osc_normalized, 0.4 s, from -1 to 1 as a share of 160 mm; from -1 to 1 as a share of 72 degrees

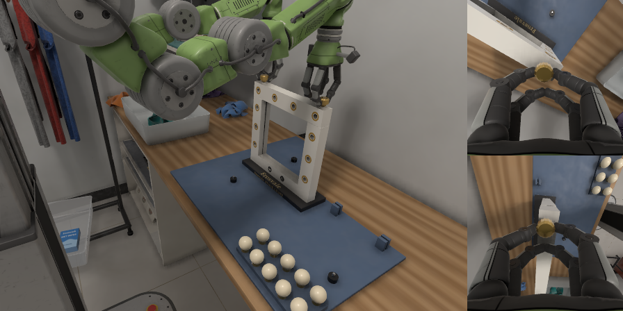R 642 -109 1136, -1 0 -100, -99 -12 1, 19, tips 18 -16 145, 18 19 146, -18 4 142, -18 -6 142. L 659 152 1134, -2 -1 -100, -52 86 0, 19, tips 18 15 146, 18 -20 146, -18 -5 141, -18 5 141. Base. Camera 40 -646 1391, 46 74 -50, 86 -52 2

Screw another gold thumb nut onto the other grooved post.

[0.091, -0.044, -0.001, -0.002, -0.002, -0.696, 0.93, 0.004, -0.015, 0.012, 0.000, 0.016, 0.024, 0.000, 0.012, 0.012, 0.000, -0.013, 0.013, 0.008, -0.106, 0.000, 0.002, -0.001, -0.704, 0.94, 0.004, 0.008, 0.006, 0.000, -0.006, 0.012, 0.000, -0.007, 0.013, 0.000, 0.006, 0.006, 0.000, 0.000, 0.000]
